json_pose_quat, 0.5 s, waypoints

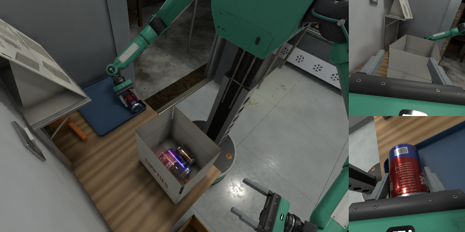R 427 -357 835, 3 83 -56, 97 -16 -19, 69. L 516 358 1107, 23 -97 0, -97 -23 0, 90. Base. Camera 794 288 1667, -47 -39 -79, -72 69 9
{"right": {"position": [0.427, -0.357, 0.835], "rotation": [0.361, -0.703, -0.536, -0.296], "gripper": 0.069}, "left": {"position": [0.516, 0.358, 1.107], "rotation": [0.439, 0.555, -0.440, 0.553], "gripper": 0.090}, "base": [0.000, 0.000, 0.000]}

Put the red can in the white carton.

{"right": {"position": [0.428, -0.357, 0.836], "rotation": [0.360, -0.703, -0.537, -0.296], "gripper": 0.063}, "left": {"rotation": [0.439, 0.554, -0.440, 0.554]}}
